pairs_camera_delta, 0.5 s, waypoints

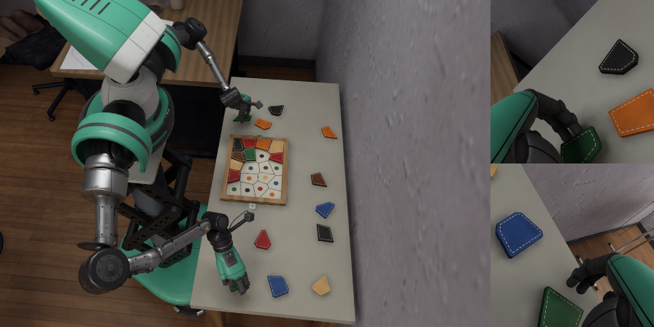R -26 350 1196, 0 61 79, 45 71 -54, 66, tips 15 6 125, 24 87 126, 6 88 125, -10 40 66, -22 39 60. L -5 -197 1603, 0 60 80, -31 76 -57, 36, tips 15 -20 125, 24 -70 126, 6 -71 125, -10 -41 60, -21 -40 54. Base. Camera 1196, 0 -61 -79

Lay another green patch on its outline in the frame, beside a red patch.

R: position x=+0 y=+0 z=+0 grip=+1 thumb thumb_x=+0 thumb_y=+0 thumb_z=+0 index index_x=+0 index_y=+0 index_z=+0 middle middle_x=+0 middle_y=+0 middle_z=+0 ring ring_x=+0 ring_y=+0 ring_z=+0 little little_x=+0 little_y=+0 little_z=+0 | L: position x=+59 y=+74 z=-100 rotation rx=+3.4 ry=+21.8 rz=+26.6 grip=-15 thumb thumb_x=+1 thumb_y=-8 thumb_z=-1 index index_x=+0 index_y=+4 index_z=-1 middle middle_x=+0 middle_y=+4 middle_z=-1 ring ring_x=+0 ring_y=-1 ring_z=-1 little little_x=+0 little_y=+0 little_z=-1
